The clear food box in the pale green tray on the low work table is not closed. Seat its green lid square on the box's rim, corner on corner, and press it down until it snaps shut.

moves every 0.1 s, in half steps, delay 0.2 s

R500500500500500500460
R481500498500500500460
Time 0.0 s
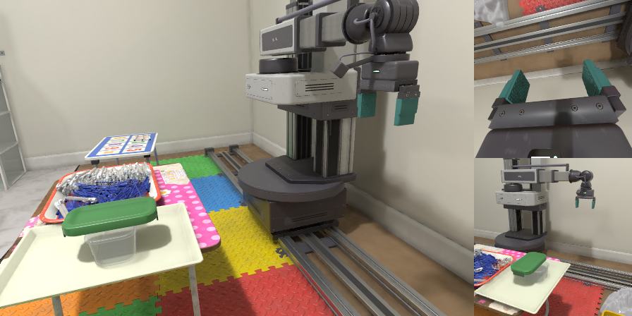C517 R570529410500600500471500596094e564481435

R454500495500500500460
R421500492
R398500488500500500460
R383500487500500500460
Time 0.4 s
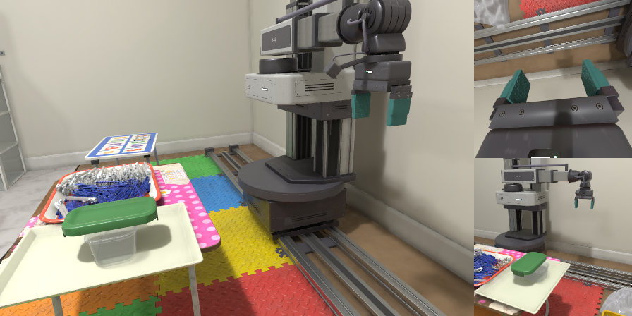C517 R567529410500600500471500596092e561481434

R379500488500500500465
R381500488
R379500486
R379500486
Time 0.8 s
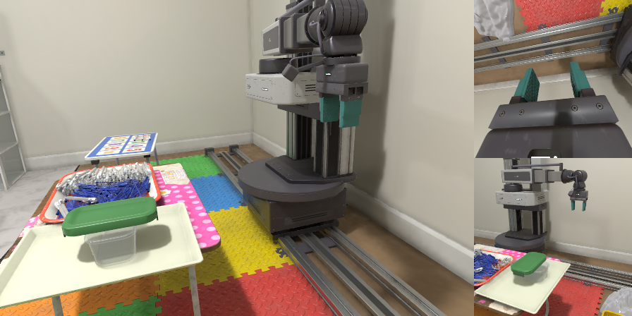C517 R543529407501600500471500596051e544481432

R377500486
R377500486
R379500486
R379500486
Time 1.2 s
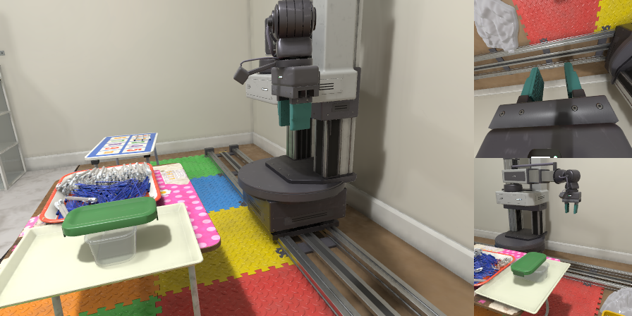C517 R520529404501600500471500596039e525481430

R381500486
R379500486
R379500486
R377500486
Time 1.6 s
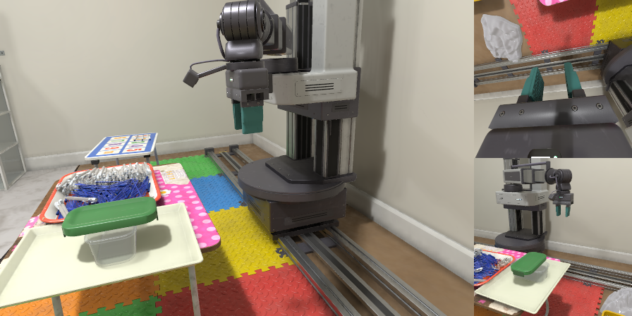C517 R498529402501600500471500596039e506481426

R379500486
R379500486
R379500486
R379500486
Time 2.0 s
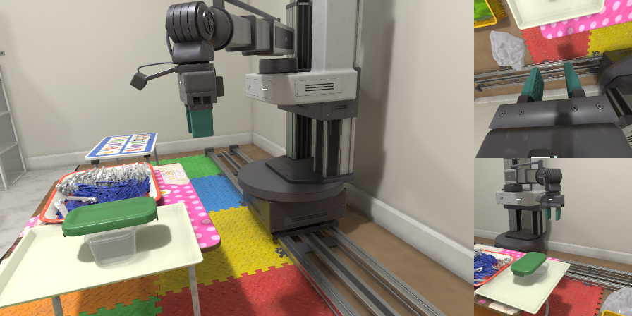C517 R478529399501600500471500596039e486481423

R379500486500498502500
R379500486
R379500486
R391500488
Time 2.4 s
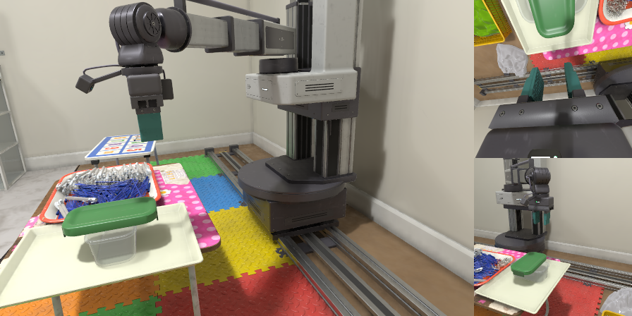C517 R455529397501600500471500596039e466481419

R414500491
R448500494
R475500497
hold
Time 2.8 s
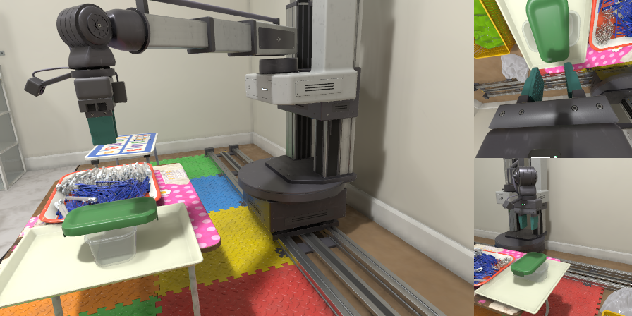C517 R434529394501600500470500596039e448481415

hold
hold
R500504500
R500516500e500516502
R500532500e500532502
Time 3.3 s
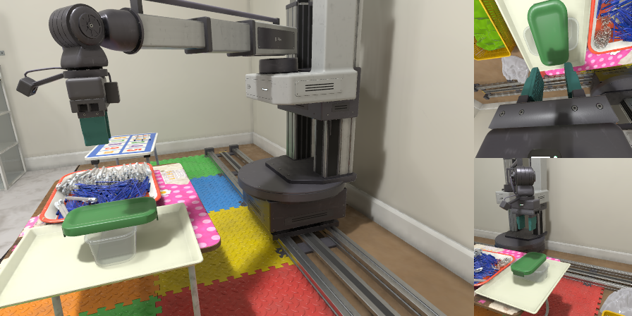C517 R431529394500600500470500596039e445481414

R500548500e502544502
R500562500e502550500
R500566500e500552500
R500564500e500552500
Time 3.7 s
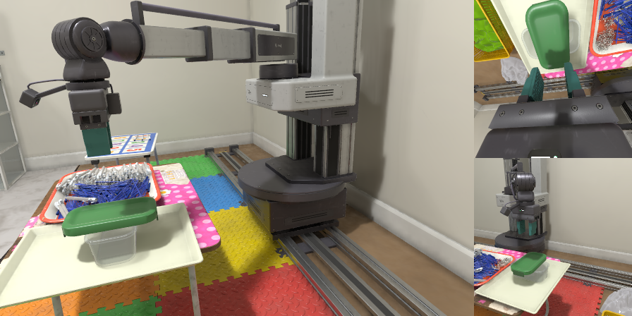C517 R431534394500600500470500596039e445486414

R500564500e500550500
R500562500e500550500
R500562500e500550500
R500564500e500550500
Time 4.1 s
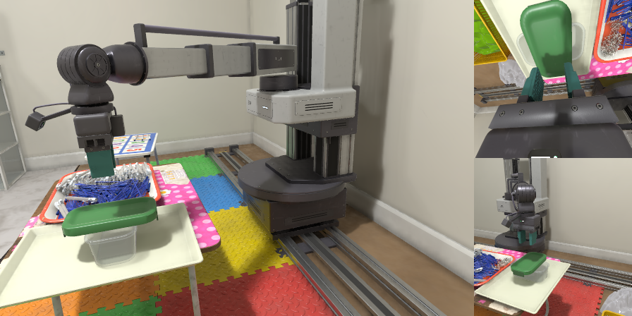C517 R431544394500600500470500596039e445496414

R500558500e500550500
R500548500e500548500
hold
hold
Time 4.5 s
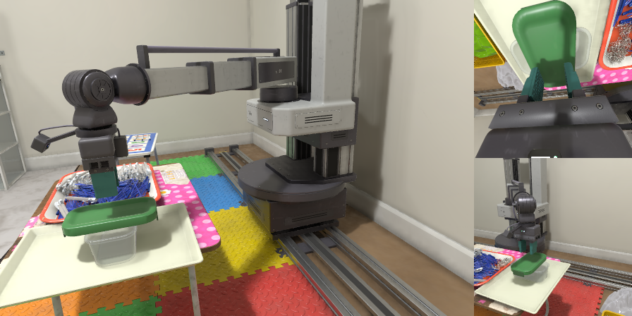C517 R431556394500600500470500596039e445506414

hold
hold
hold
R503502495500502500500
R505502493
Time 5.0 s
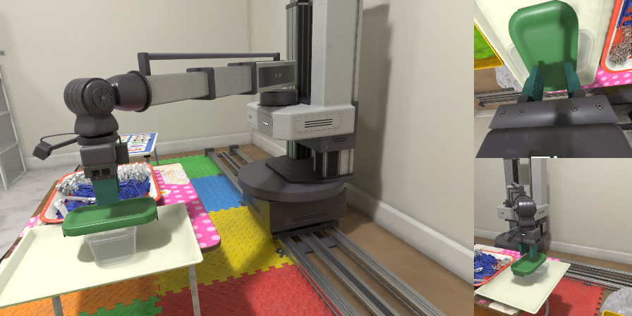C517 R431558394500600500470500596039e445509414

hold
hold
hold
hold
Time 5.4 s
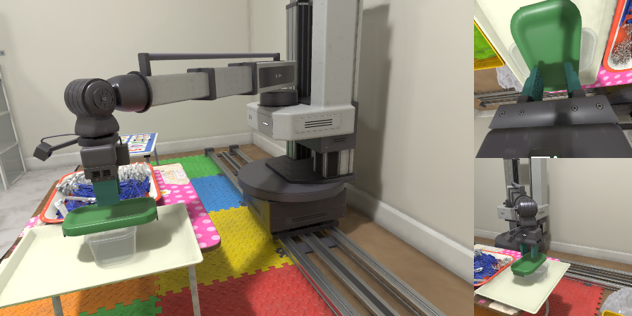C517 R432558393500600500471500596039e445509414

R500510500e500510502
R500524500e500524502
R500538500e500538502
R500538500e500538502
R500526500e500526500
hold
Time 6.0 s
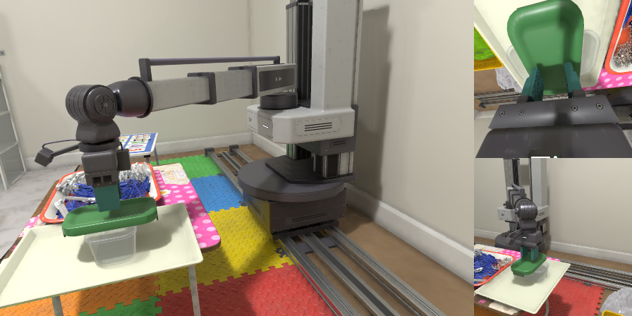C517 R432561393500600500471500596039e445513414

hold
R500500500500500500522
hold
hold
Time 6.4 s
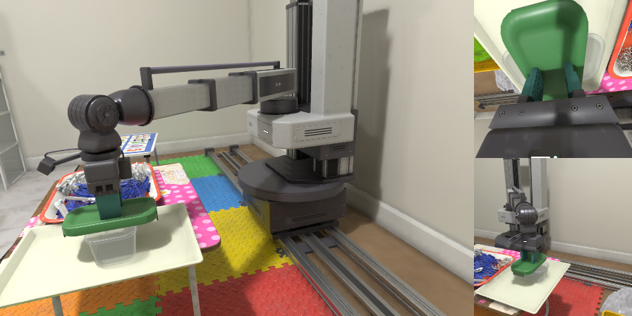C517 R432565393500600500471500596039e445516414

hold
hold
hold
hold
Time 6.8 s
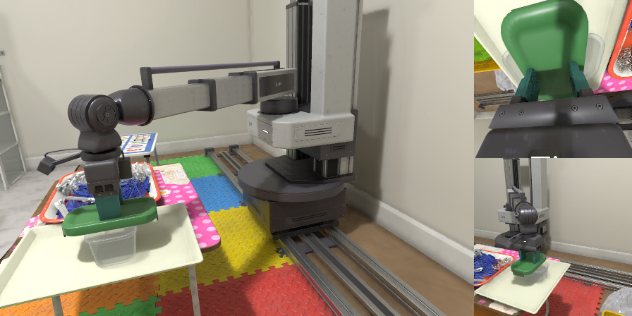C517 R432565393500600500471500596055e445516414

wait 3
R500496500
R500486500e500486500
R500472500e500472500
R500470500e500470500
R500478500e500478500
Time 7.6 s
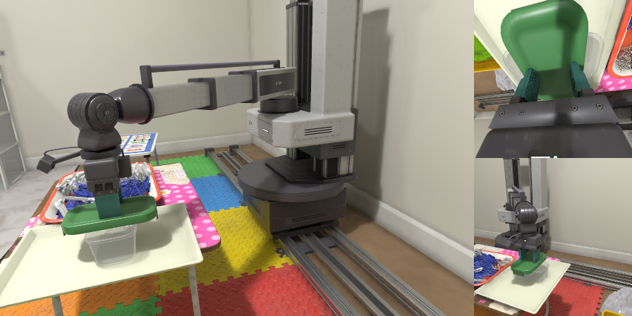C517 R432564393500600500471500596055e445515414

hold
hold
hold
R500500500500480500500
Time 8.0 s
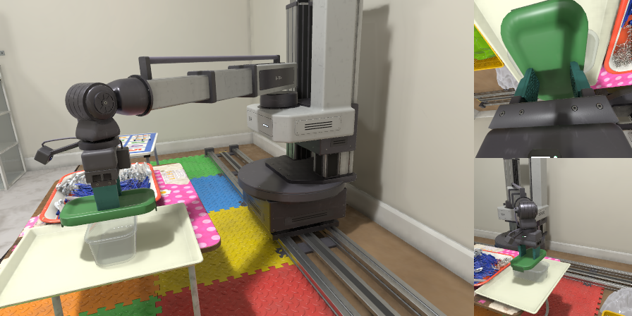C517 R432560393500600500471500596055e445511414

R500500500500458500500
R500500500500434500500
R500500500500420500500
R500500500500410500500
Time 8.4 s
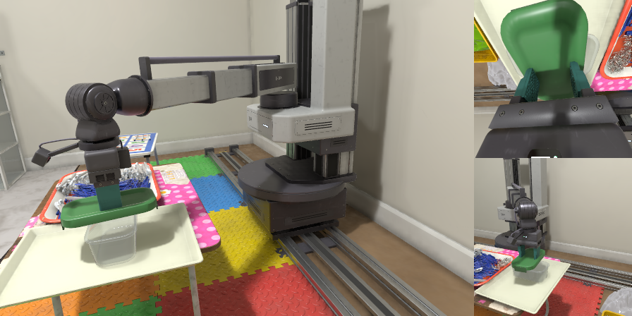C517 R432560393500600500456500590055e445511414

R500500500500408500500
R500500500500408500500
R500500500500408500500
R500500500500408500500
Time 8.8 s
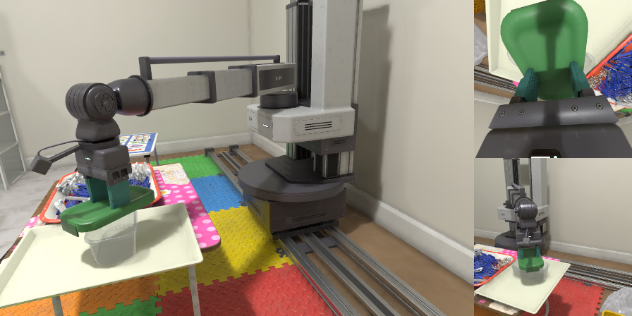C517 R432560393500600500414500550055e445511414

R500500500500412500500
R500500502497432505500
R503500505492454510500
R506498509491468514500
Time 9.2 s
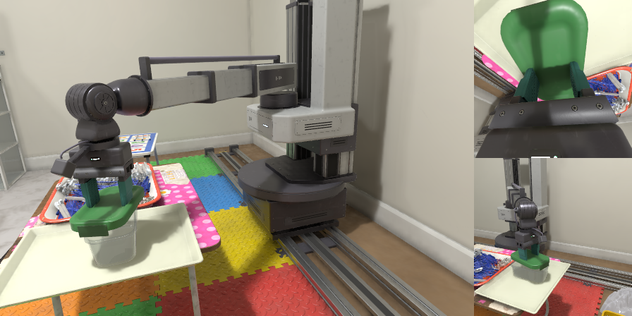C517 R432560393500600500400500500055e445511414

R504498509491474514500
R503498505494482509500
hold
hold
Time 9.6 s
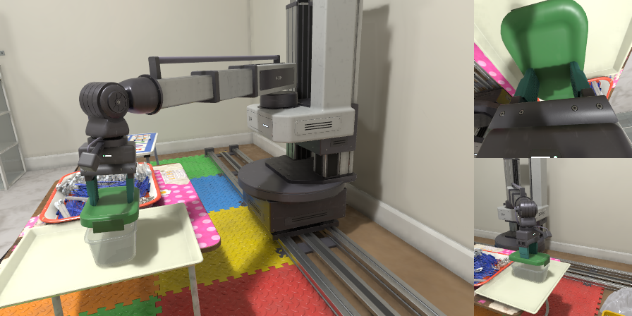C517 R432560394493599493404491472055e449511418

hold
R500504500
R500516500e500516500
R500526500e500526500
R500528500e500528500
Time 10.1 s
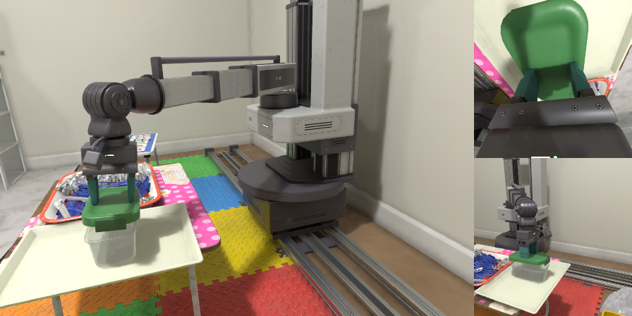C517 R433560394492599492405490471055e450511419

R500518500e500518500
hold
hold
hold
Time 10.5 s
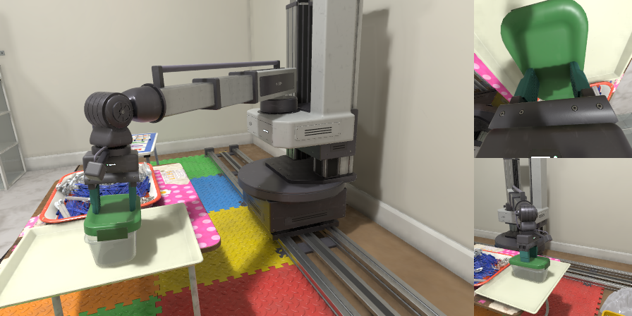C517 R433564394492599492405490471055e450516419

R497498495
R494500491
R492500489
R492500489
R494500491
R496500493
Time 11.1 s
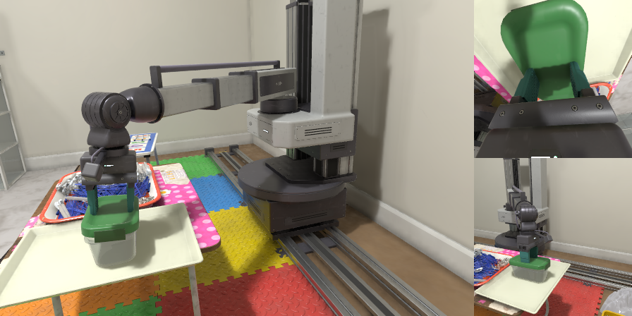C517 R432564393492599492405490471055e449516418

hold
hold
hold
hold
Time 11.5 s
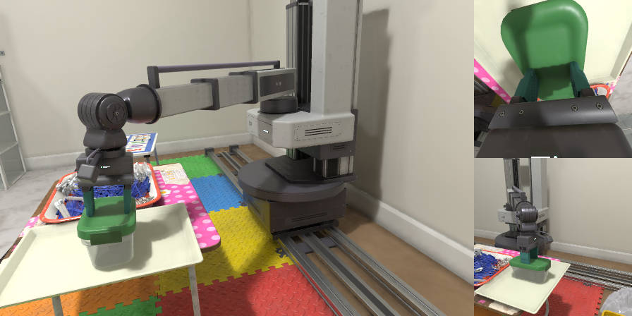C517 R431564392492599492405490471055e448516416

R500504500
R500506500
R500506500
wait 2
R498502498503500495500
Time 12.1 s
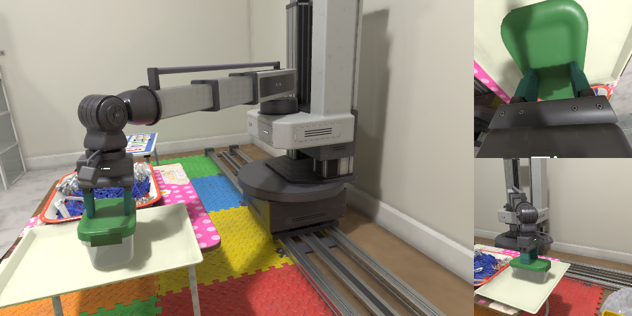C517 R431565392492599492405490471055e448517416

R497502496508500490500
R495502495512500487500
R497502496512500489500
R498502498507500493500
R500500498
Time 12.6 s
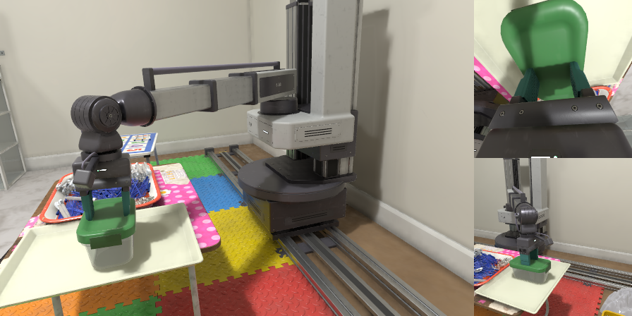C517 R431565391496600496405495470055e446517414

hold
hold
hold
R500504500
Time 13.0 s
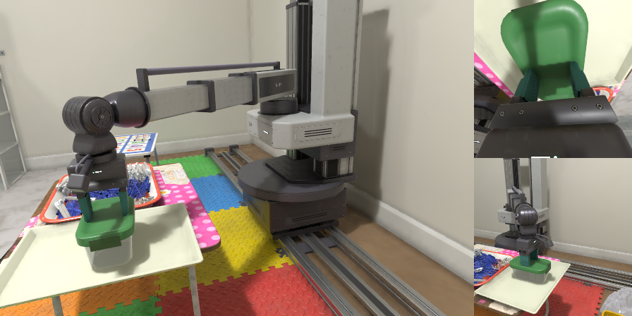C517 R430566391500600500404500470055e444517412

R500510500e500510500
R500516500e500516500
R500514500e500514500
hold
hold
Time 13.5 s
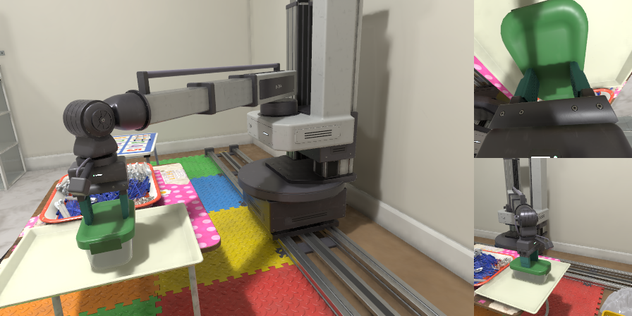C517 R430567391500600500404500470055e444518412

hold
R500502500
R500494500e500490502
R500484500e500480502
R500476500e500476500
hold
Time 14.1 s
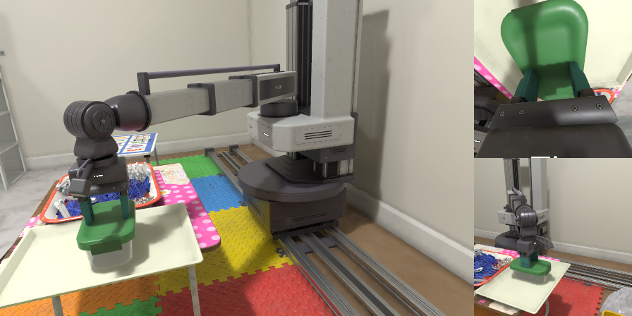C517 R430567391500600500404500470055e444519412

hold
hold
hold
R503500504
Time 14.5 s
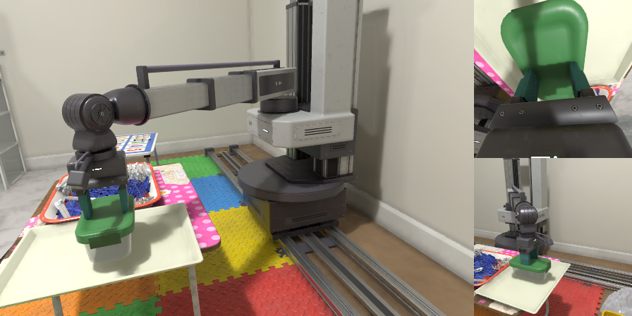C517 R430564391500600500404500470055e444516412

R504500507
R506500511
R506500511
hold
R503500504
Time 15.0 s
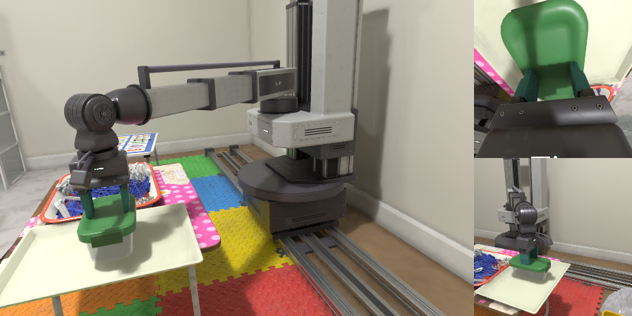C517 R431564392500600500404500470055e445516413

hold
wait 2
R500504500
R500512500e500512498
R500520500e500520498
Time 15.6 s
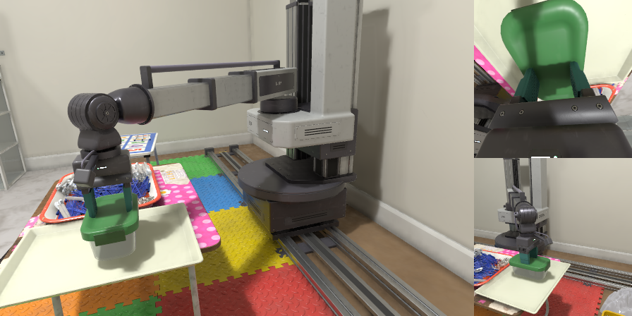C517 R432564393500600500404500470055e445516414

R500518500e500518498
hold
hold
hold
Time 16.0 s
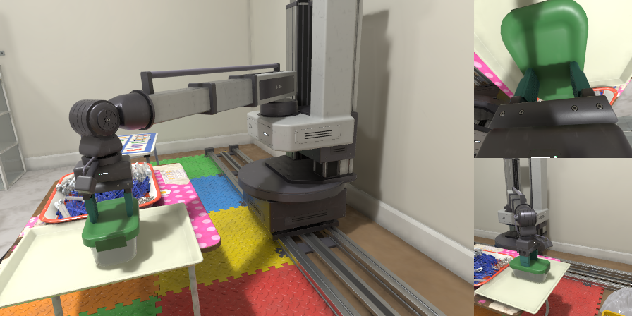C517 R432567393500600500405500470055e445519414

R500500500500500500490
R500500500500500500490
R498500500500500500490
hold
R500500500500500500490
R500500500500500500497
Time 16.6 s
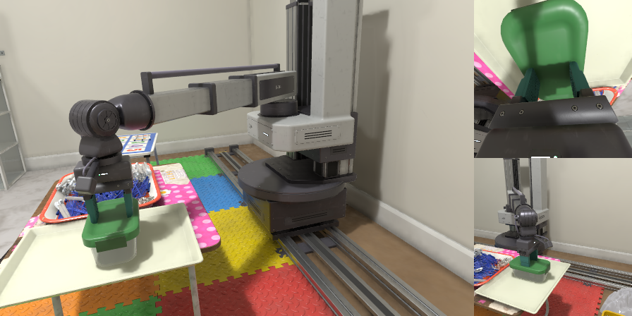C517 R432567393500600500405500470054e445519414

hold
hold
hold
hold
hold
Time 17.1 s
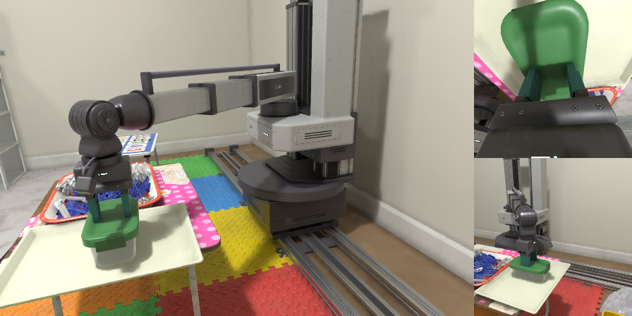C517 R431567393500600500404500470045e445519414

hold
R500496500
R500484500e500482500
R500464500e500466500
R500448500e500454500
R500436500e500448500
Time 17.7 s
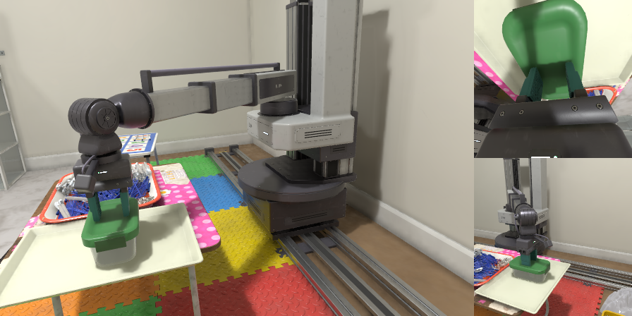C517 R431566393500600500404500470042e445518414

R500436500e500448500
R500436500e500450500
R500440500e500450500
R500452500e500452500
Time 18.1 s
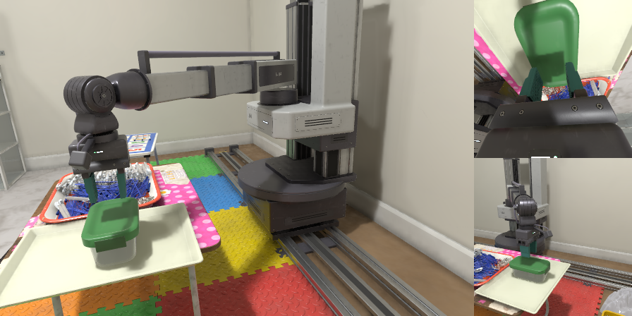C517 R431556393500600500404500470042e445508414

hold
hold
hold
R508502511500500500540
